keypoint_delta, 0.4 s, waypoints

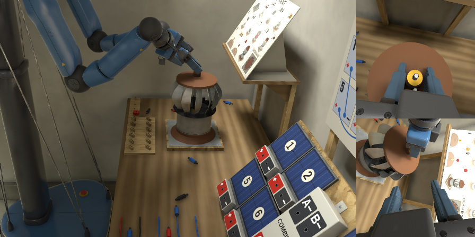R 33 445 1268, 48 59 65, 46 -80 39, 52. L 106 557 1432, 70 71 4, 6 0 -100, 33. Base. Camera 893, 2 49 87, 100 -4 0

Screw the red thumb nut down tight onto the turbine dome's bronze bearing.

R500500500 L461462500501501502498502502 B500500500
